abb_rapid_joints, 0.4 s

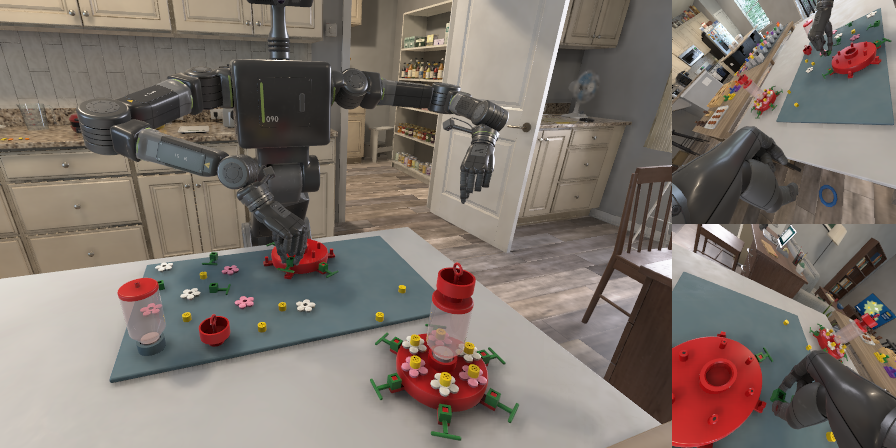R joints 77 41 -98 103 65 -40 15, 457 -70 73, 1 0 -100, 57 82 0, 4, tips 15 34 125, 15 60 126, 7 45 64, -10 42 58, -22 42 52. L joints 36 85 -41 100 108 -55 -40, 412 413 164, 0 -1 -100, -70 71 -1, 16, tips 15 -25 125, 15 -69 125, 6 -43 74, -10 -41 65, -22 -39 60. Torso joints 332. Base. Camera 1160 -195 462, -87 29 -39, 31 95 2
T_ROB_R: MoveAbsJ [76.7,40.7,-97.8,103.2,65.3,-39.8,15.3], vmax, fine, tool0;
T_ROB_R: g_MoveTo 3.6;
T_ROB_R: Set_thumb [14.7,34.0,124.9];
T_ROB_R: Set_index [15.4,60.4,125.9];
T_ROB_R: Set_middle [6.6,44.8,64.5];
T_ROB_R: Set_ring [-10.4,41.7,57.9];
T_ROB_R: Set_little [-21.6,41.5,52.3];
T_ROB_L: MoveAbsJ [36.0,84.9,-40.8,100.0,108.3,-54.8,-40.5], vmax, fine, tool0;
T_ROB_L: g_MoveTo 16.2;
T_ROB_L: Set_thumb [14.7,-24.9,124.7];
T_ROB_L: Set_index [15.0,-68.8,125.2];
T_ROB_L: Set_middle [6.4,-43.4,74.3];
T_ROB_L: Set_ring [-10.1,-40.7,65.5];
T_ROB_L: Set_little [-21.6,-39.3,59.6];
Set_torso [331.7];
Set_base [0.0,0.0,0.0];

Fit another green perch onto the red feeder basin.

T_ROB_R: MoveAbsJ [76.0,42.0,-98.9,104.0,68.4,-38.1,9.4], vmax, fine, tool0;
T_ROB_R: g_MoveTo 0.0;
T_ROB_R: Set_thumb [15.2,42.5,122.2];
T_ROB_R: Set_index [16.8,51.2,123.6];
T_ROB_R: Set_middle [6.5,44.7,64.3];
T_ROB_R: Set_ring [-10.6,41.9,57.7];
T_ROB_R: Set_little [-20.9,40.8,52.8];
T_ROB_L: MoveAbsJ [36.0,84.9,-40.8,100.0,108.4,-54.8,-40.5], vmax, fine, tool0;
T_ROB_L: g_MoveTo 16.1;
T_ROB_L: Set_thumb [14.8,-24.9,124.8];
T_ROB_L: Set_index [14.4,-69.3,125.2];
T_ROB_L: Set_middle [6.3,-43.7,73.9];
T_ROB_L: Set_ring [-10.2,-40.8,65.6];
T_ROB_L: Set_little [-20.7,-39.3,58.9];
Set_base [-0.1,-0.1,0.0];
